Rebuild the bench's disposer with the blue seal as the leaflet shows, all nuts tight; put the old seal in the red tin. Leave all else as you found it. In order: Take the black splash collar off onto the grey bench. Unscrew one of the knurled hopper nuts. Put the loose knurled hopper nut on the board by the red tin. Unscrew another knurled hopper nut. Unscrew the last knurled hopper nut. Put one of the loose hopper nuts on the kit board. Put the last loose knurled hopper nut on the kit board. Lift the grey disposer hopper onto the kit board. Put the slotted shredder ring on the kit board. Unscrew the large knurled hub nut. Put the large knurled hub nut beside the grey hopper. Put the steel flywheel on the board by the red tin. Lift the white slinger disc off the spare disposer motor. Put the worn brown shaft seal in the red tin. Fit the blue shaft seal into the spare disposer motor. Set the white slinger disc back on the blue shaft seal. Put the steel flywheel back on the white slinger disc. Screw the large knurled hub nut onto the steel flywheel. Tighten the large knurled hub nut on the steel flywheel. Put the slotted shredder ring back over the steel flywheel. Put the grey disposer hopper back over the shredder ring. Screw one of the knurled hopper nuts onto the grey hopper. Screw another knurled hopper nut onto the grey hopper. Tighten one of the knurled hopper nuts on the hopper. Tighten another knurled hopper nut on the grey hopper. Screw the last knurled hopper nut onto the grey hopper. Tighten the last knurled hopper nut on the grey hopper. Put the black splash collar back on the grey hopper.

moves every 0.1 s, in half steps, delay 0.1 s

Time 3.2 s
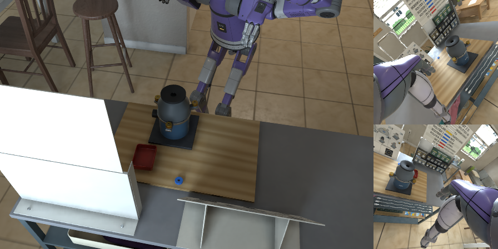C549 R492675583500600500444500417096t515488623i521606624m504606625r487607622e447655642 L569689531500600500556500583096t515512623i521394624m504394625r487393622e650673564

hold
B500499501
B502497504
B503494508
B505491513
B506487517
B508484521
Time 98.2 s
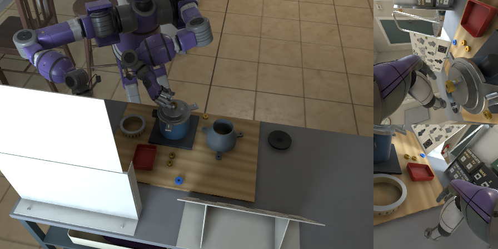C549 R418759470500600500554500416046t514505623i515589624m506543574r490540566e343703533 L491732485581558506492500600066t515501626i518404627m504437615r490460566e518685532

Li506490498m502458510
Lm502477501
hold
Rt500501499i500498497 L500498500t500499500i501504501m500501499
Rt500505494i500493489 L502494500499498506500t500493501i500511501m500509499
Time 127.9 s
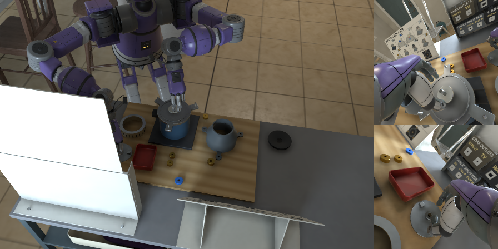C549 R437771453500600500532500405014t518527606i517568607m506543574r490540566e365698507 L493738485500600500478500598055t515488624i524418625m506418625r490460566e553693548

L498510500
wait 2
Ri500500501
Rt500497504i500504506m500500504 L500500500
Rt500488514i500515515m499504522
Rt499474518i502528516m498527543
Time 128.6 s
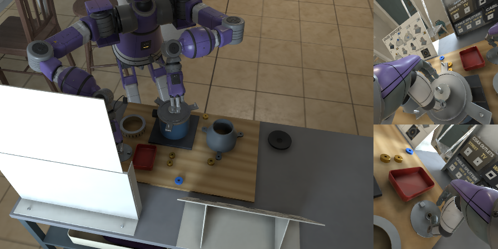C549 R437771453500600500532500405021t518523612i517574616m506543582r490540566e365698507 L493739485500600500478500598055t515488624i524418625m506418625r490460566e553694548

Rt500468512i506531509m500552544
Rt499475503i505518502m501555526
Rt498487499i505509499m502537507
Rt498494499i502503499m501517500
hold
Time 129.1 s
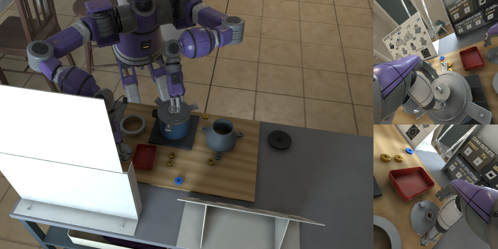C549 R437771453500600500532500405096t515488623i524606624m506605625r490540566e365698507 L493739485500600500478500598055t515488624i524418625m506418625r490460566e553694548

hold
R500498500t500506501i500491501m500494500 L500510500
Rt500509501m500488500 L502518500
Rt500508501i500493501m500488500 L502524500
Rt500506500i500495500m500495500 L500524500
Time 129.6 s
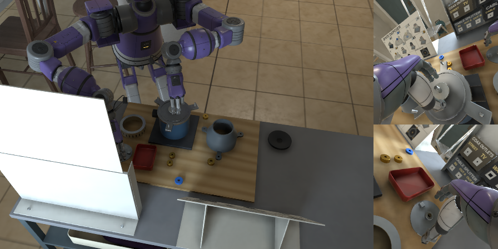C549 R437771453500600500532500405085t515496624i523597625m506596625r490540566e365697507 L493742485500600500478500598055t515488624i524418625m506418625r490460566e553696548

Rt500506501m500499500 L500518500
Rt500522501i500488501m500491500r500500498 L500512502
Rt500505501i500498501m500497500r500499500
Rt500517499i500492500m500491499r500500498 L500502500
Rt500490499i500505499m500504500r500500501
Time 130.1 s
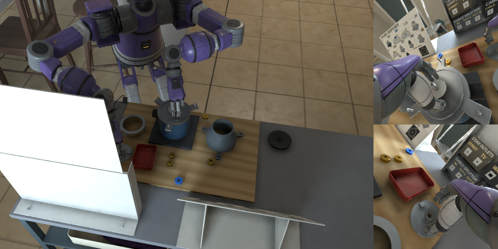C549 R437771453500600500532500405062t515511626i523588626m506589625r490540565e365697507 L493745485500600500478500598055t515488624i524418625m506418625r490460566e553698548

hold
hold
R500498500t500501499i500497500m500496500 Lt500497500i500503500m500503500
Rt500510500i500490500m500489500 Lt500491500i500508500m500508500
Rt500511500i500488500m500488500 Lt500488500i500512500m500512500
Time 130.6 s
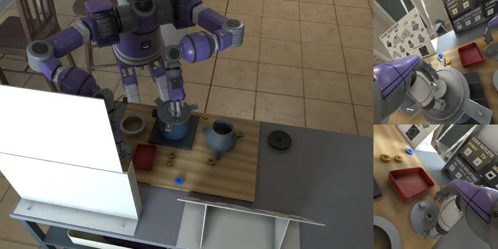C549 R437771453500600500532500405066t515507625i523588626m506587626r490540566e365697507 L493745485500600500478500598049t515485624i524421625m506421625r490460566e553698548

Rt500511500i500489500m500489500 Lt501499500i500501500m500501500
Rt500502500i500499500m500499500 Lt501496500i500501500m500501500r500500499
Rt500507499i500498500m500497499r500500498 Lt501492499i500502500m500502499r500500497
Rt500501500i500497500m500497500r500500501 Li500504500m500504499
Ri500498500m500497500r500500501 L500498500t500492499i499505499m500505499r500500497
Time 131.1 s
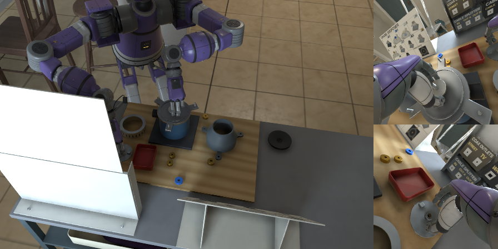C549 R437771453500600500532500405045t515518624i523578626m506578625r490540565e365697507 L493745485500600500478500598039t515479624i524425626m506425625r490460564e553698548

Rt500505499i500495499m500495499r500500499 L500492500i499506499r500500497
Rt500501500i500499500m500499500r500501500 L500482500m500505499
Rt500505500i500497500m500498500r500500499 L500466500t501491499r500500497
R502496500t500498500i500501500m500502500r500500501 L502452500e501470504
R515480508m500501500 L515446496r500499497e508468511
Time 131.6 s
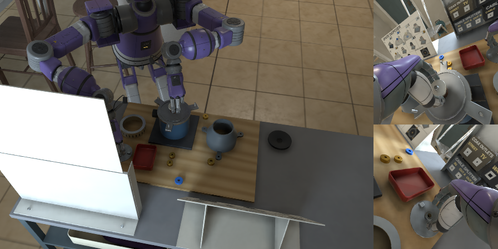C549 R438770453500600500532500405039t515520624i523575625m506574625r490540565e365697507 L493738485500600500478500598039t515480625i523426625m507426625r490460559e553694548

R532462519500496500500 L532444489e515470518
R548450527500494500500 L560456481500500500500
R563440536500492500500e527468484 L581462474r500499498
R569438539500492500500e533464481 L589468473
R569436539500492500500e541464482 L591470471
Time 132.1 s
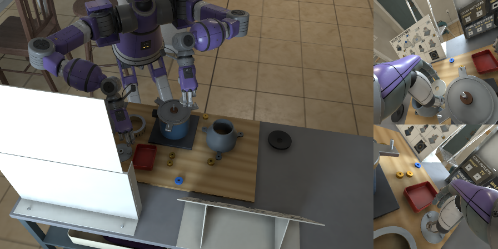C549 R451756461500600500537500407043t515518624i523576625m506576625r490540566e371691504 L510726480500600500478500598039t515480625i523426625m507426625r490458556e559689555

R567438540502490500500e545462482 L587474473
R567438540502490500500 L580474476498500500500
R571438541500490500500 L566474479
R573446541500492500500 L549482485
R577458542500490500500e563464485 L526492492
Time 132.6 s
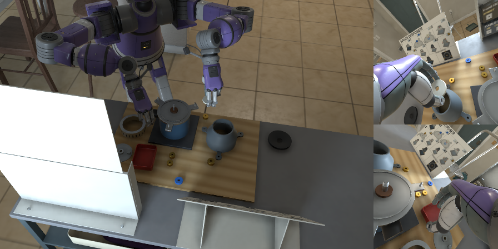C549 R470740472500600500545500411043t515518624i523576625m506576625r490540566e384681500 L529720473500600500479500598039t515480625i523426625m507426625r490458556e563689560

R580466546500490500500e571466486 L509498497
R584476549500490500500e575474487
R580488546500490498500e574480491
R560506533500492498500e556494492
R534522519500494500500
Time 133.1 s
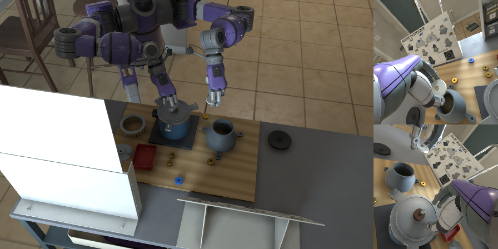C549 R491736484500600500553500415043t515518624i523576625m506576625r490540566e403675497 L530720473500600500478500598039t515480625i523426625m507426625r490458556e563689560

R515526510
R504520503
R500512500
hold
hold
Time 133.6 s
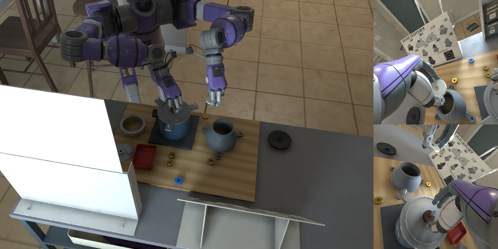C549 R493740485500600500554500416043t515518624i523576625m506576625r490540566e405677495 L530719473500600500478500598039t515480625i523426625m507426625r490458556e563689560

hold
R500508500
R500518500502500498500
R500524500
R498524500
R500518500
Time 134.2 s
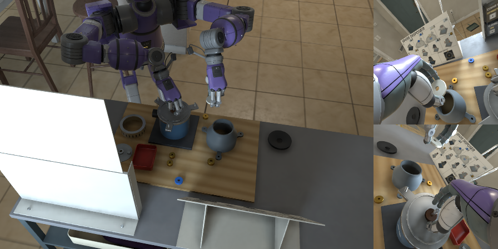C549 R493744485500600501554500416043t515518624i523576625m506576625r490540566e405680495 L530719473500600500478500598039t515480625i523426625m507426625r490458556e563689560

R500512500
R500506500
hold
hold
Rt500505500i500495500m500495500
Rt500511500i500490500m500489500
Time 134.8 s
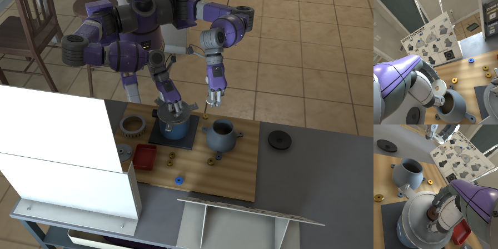C549 R493746485501600501554500416041t515518624i523575625m506575625r490540566e405681494 L530719473500600500478500598039t515480625i523426625m507426625r490458556e563689560

Rt500511500i500489500m500489500
Rt500501500i500501500m500501500
Rt500504499i500500499m500500499r500500499
Rt500507498i500498499m500498499r500500497
R500498500t500508498m500496499
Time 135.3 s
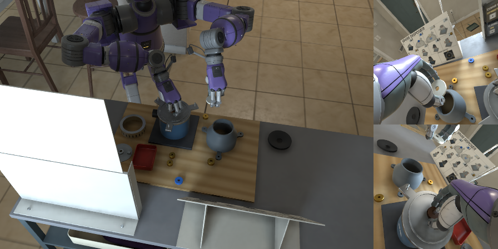C549 R493746485500600501554501416027t515526624i524568625m506568624r490540565e405681494 L530720473500600500478500598039t515480625i523426625m507426625r490458556e563689560

R500490500i500497500r500500497
R500480500r500500497
R500472500t501505499e499482506
R500466500t501504500r500500497e499476508
R500458500t500503500i499498500m500498500
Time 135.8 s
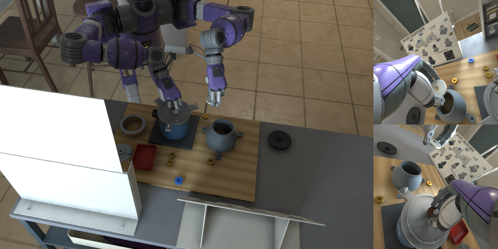C549 R493740485500600501554500416025t515527624i524568625m506568625r490540560e405677495 L530719473500600500478500598039t515480625i523426625m507426625r490458556e563689560

R495456493r500501498
R487460480m500497500
R473476462t500505499i500497499r500501499
R456500441
R444518427e447522504
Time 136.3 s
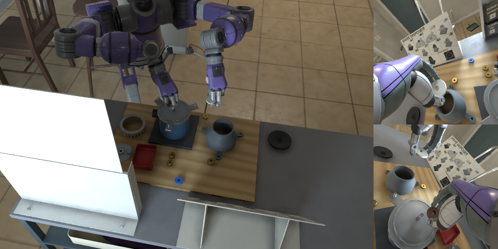C549 R487733477500600501554501416025t515527624i524567625m506567625r490542558e397676497 L530719473500600500478500598039t515480625i523426625m507426625r490458556e563689560

R444526427e453522505
R446534429498502500500t501507499m500496499e457528504
R450544432i499497500r500501499e463530503
R453554436t501508498m500496498
R454562441i499496499m500495498r500501499
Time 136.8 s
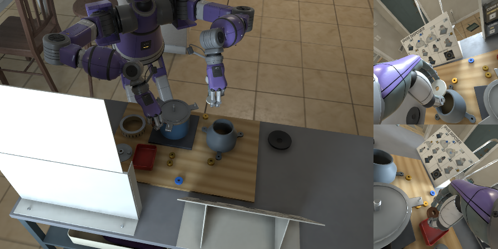C549 R472745457500600501554500416025t516527624i523567625m506567625r490543557e387684498 L530719473500600500478500598039t515480625i523426625m507426625r490458556e563689560

R458570445r500501499 Lt501491498i500504499m499503499r500499500
R461570448
R468566459
R480560473
R490548486t500507499i500497500m500496499e505514497
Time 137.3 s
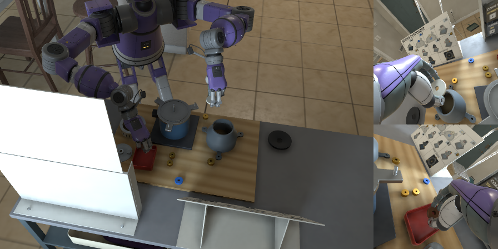C549 R463761446500600501554500416025t516527624i523567625m506566625r490543556e384694497 L530719473500600500478500598039t515479624i524426625m506426625r490457556e563689560

R497532495t500505499m500497499r500499501e502508498
R500516500
R500508502t500506499
Ri500498499r500499501
hold
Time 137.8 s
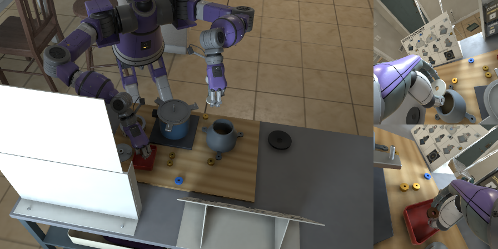C549 R463766445501600500553500415025t515526624i524567625m506567625r490542558e384695497 L530719473500600500478500598039t515479624i524426625m506426625r490457556e563689560

hold
R502504500
R504510501500498502500
R502518500
R500524500500500500500
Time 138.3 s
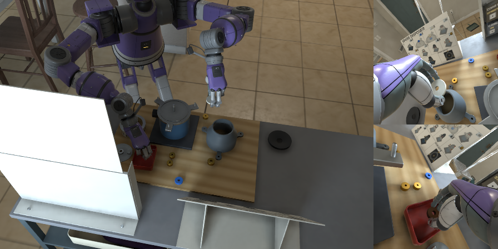C549 R463768446500600500554500416025t515526624i524567625m506567625r490542558e385696496 L530719473500600500478500598039t515479624i524426625m506426625r490457556e563689560

R500524500
R500522500
R500520500
R500518500
R500514500
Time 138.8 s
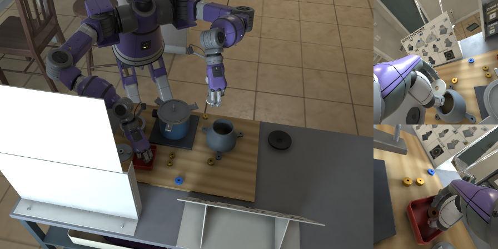C549 R463774446500600500554500416025t515526624i524567625m506567625r490542558e386699496 L530719473500600500478500598039t515479624i524426625m506426625r490457556e563689560

R500512500
Lt500491499
hold
hold
Rt500503500i500499500m500498500
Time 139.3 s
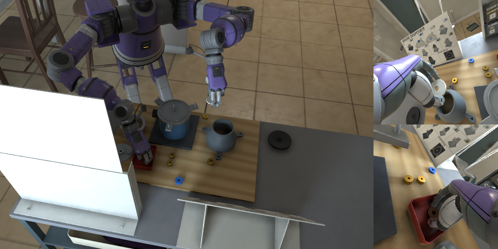C549 R463775446500600500554500416025t515526624i524567625m506567625r490542558e386700496 L530719473500600500478500598039t515479624i524426625m506426625r490457556e563689560

R500498500t499500500i500499500m500499500
Rt500499500i500501500m500501500
R500498500t500498500i500502500m500502500
R500492500t500498500i500503500m500503500
R500480500t500497500i500503500m500503500
R500462500t500496500i500503500m500504500r500499503e495474503
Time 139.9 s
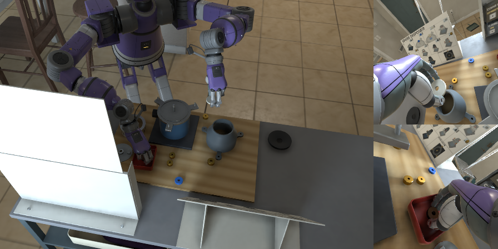C549 R463774446500600500554500416031t515524625i524570625m507569625r490542558e386699496 L530720473500600500478500598039t515479624i524426625m506426625r490457556e563689560

R502450498i500503500r500499505
R516452488500504500500r500499506
R534460477500508500500m500501500r500500505
R561476459498512500500r500500503
R579498447498516500500
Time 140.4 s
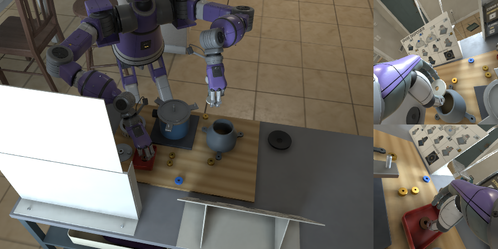C549 R469762442500600500550500414037t515520625i524573625m507573626r490540565e393694494 L530719473500600500478500598039t515479624i524426625m506426625r490457556e563688560

R588508440498518500500e614510481
R588508440498518500500
R590506439496518499500
R584510442496518499500
R565522457496514497500
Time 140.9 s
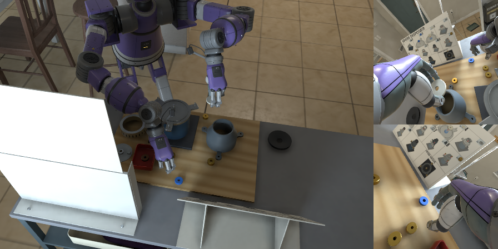C549 R494764424500600499534499406038t515520625i524573625m507573626r490540566e426701492 L530719473500600500478500598039t515479624i524426625m506426625r490457556e563689560

R540534474496508497500
R518532487496504499500
R505522495
R500512498
hold
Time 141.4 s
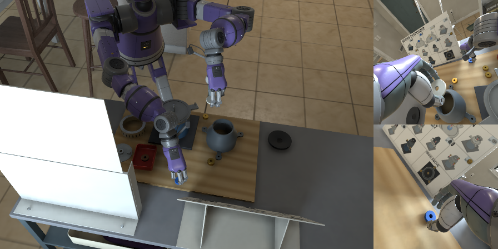C549 R499770421501600498530497405038t515520625i524573625m507573626r490540566e437708495 L530719473500600500478500598039t515479624i524426625m506426625r490457556e563689560

hold
hold
R495510495t500498500i500503500m500503500
R493518491498502500500
R495522493t500498500
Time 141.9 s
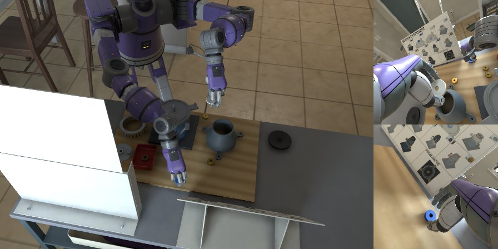C549 R499773420501600497530497405041t515519625i524575625m507575626r490540566e437709496 L530719473500600500478500598039t515479624i524426625m506426625r490457556e563689560

R500522498
R500518500
R500514502
hold
hold
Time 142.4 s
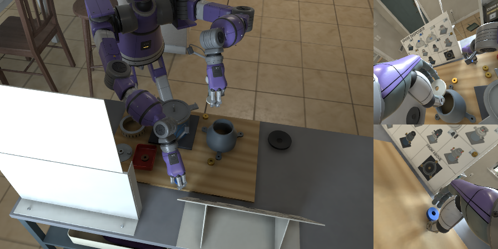C549 R499776420501600496530496405042t515519624i524576625m507576626r490540566e438711496 L530719473500600500478500598039t515479624i524426625m506426625r490457556e563689560

hold
Rt500503500i500497500m500497500 L519500507
Rt500509500i500492500m500491500 L536500514
Rt500512500i500488500m500487500 L548500519
Rt500503499i499499500m500499499 L550500520
Rt501510498i499498499m500498498r500500499 L544500517
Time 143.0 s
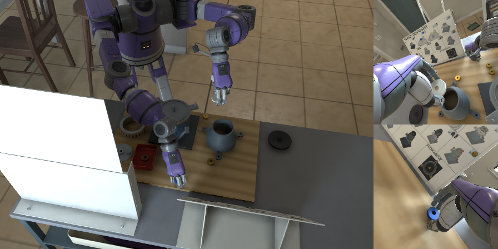C549 R499776420501600497530496405029t515523625i524567625m507566626r490540566e438711496 L538719477500600499478501598039t515479624i524426625m506426625r490457556e568690566

Rt501513497i499496499m499496498r500500497 L534500513e513498522
L519500507e508496515
Rm500496500r500500497
Rr500500497
hold
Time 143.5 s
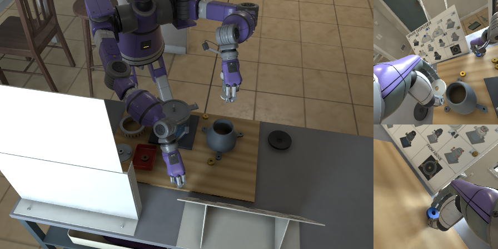C549 R499776420501600496530496405025t515526624i523567625m506566625r490541561e438711496 L544719479500600499478501598039t515479624i524426625m506426625r490457556e570690570

R500498498r500500497
R500488500
R499462508500498500500t500507499i500497499r500501497
R497436522t500505499m500497499e456442483
R496422542500496500500t500506499r500502499e444428482
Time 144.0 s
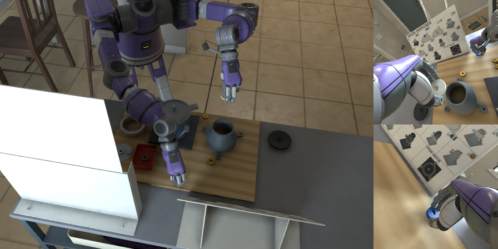C549 R499769422501600496531496405025t515526624i524567625m507566625r490541557e433705494 L544719479500600500478500598039t515479624i524426625m506426625r490457556e570690569

R493424558500494500500t501507499e437430487
R493426562502492500500t501508498i499496499e442436493
R494422564502492500500t501509498m500496498r500500499
R494424566502492500500
R494424568502492500500
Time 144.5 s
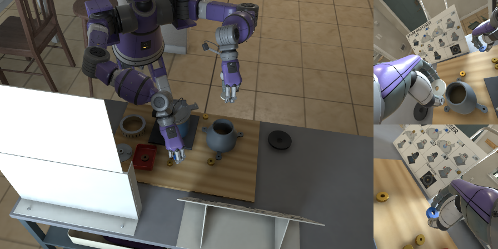C549 R497750436502600495536495407024t515527624i523567625m507566625r490543557e418688493 L544719479500600500478500598039t515479624i524426625m506426625r490457556e570690569

R493434574502492502500r500501499
R495446576502492502500e466456511
R494456584502490500500e470458512
R492464592502488500500
R492472596502488500500
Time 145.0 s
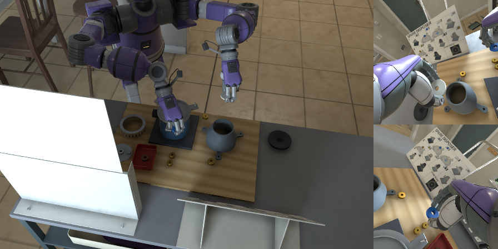C549 R495734460502600496545495411024t515527624i523567625m507566625r490544555e408677495 L544720479500600500478500598039t515479624i524426625m506426625r490457556e570690569

R494472596500488500500
R492476596502490500500e480474511
R492480592502490500500e488472512
R494500564502492502500
R496520538
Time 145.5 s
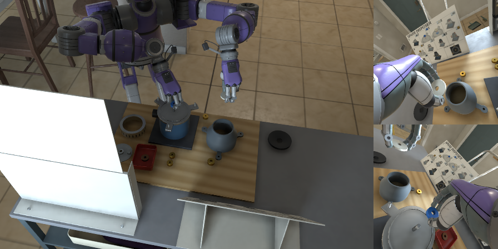C549 R493729482503600495552494415024t515527624i523567625m507566625r490544555e404671498 L544719479500600500478500598039t515479624i524426625m506426625r490457556e569690569

R499528518502498500500t500507499
R501526506t500505499i500497499m500497499r500499501
R500516500r500499502
Rt500506499i500497500
hold
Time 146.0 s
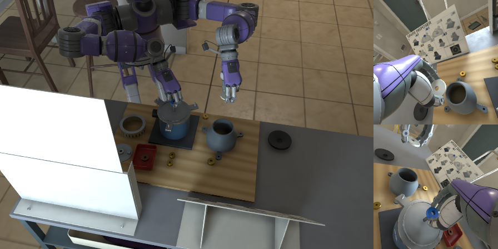C549 R493734485502600496553495416025t515526624i524567625m507566625r490543557e404674497 L544719479500600500478500598039t515479624i524426625m506426625r490457556e569690569

hold
R498504500500500502500
R498506498
R498506498
R500506500
